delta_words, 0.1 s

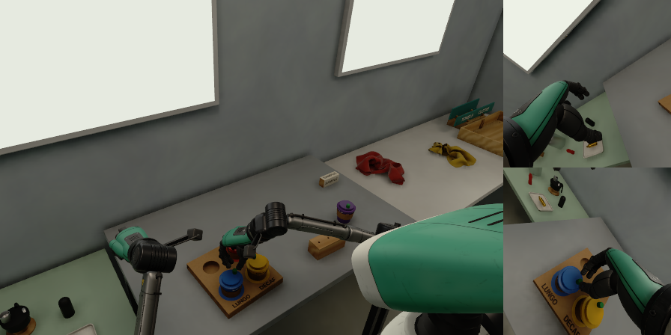R -27 740 660, 0 100 0, -90 0 44, 12, tips 14 34 125, 23 61 125, 6 62 125, -10 44 56, -22 42 51. L -258 640 589, -22 94 26, 59 34 -73, 80, tips 15 1 124, 24 -94 125, 7 -94 125, -10 -40 66, -22 -39 59. Base. Camera 852, 1 54 84, 100 -3 0

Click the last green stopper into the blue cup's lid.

R up 2 tipaway 0 open 5t500496499i500502500m500501500r500497506l501497505 L right 0 open 1t500500500i500500500m500500500r500500500l501500500 B500500500
